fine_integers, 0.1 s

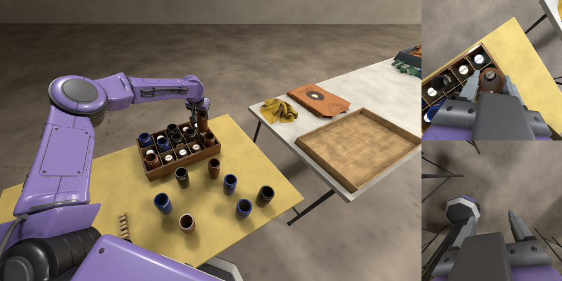R 306 -544 219, 0 0 -100, -10 -100 0, 72. L 690 248 200, 41 0 -91, -1 -100 0, 54. Base. Head 18 49. Camera 124 23 701, 63 20 -75, 30 -95 0
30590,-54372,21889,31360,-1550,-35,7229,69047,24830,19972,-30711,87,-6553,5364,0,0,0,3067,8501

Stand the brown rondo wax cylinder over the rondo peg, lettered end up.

30601,-54367,21886,31360,-1551,-38,7229,69002,24802,15166,-30699,36,-6558,4681,-5,-1,2,3058,8501
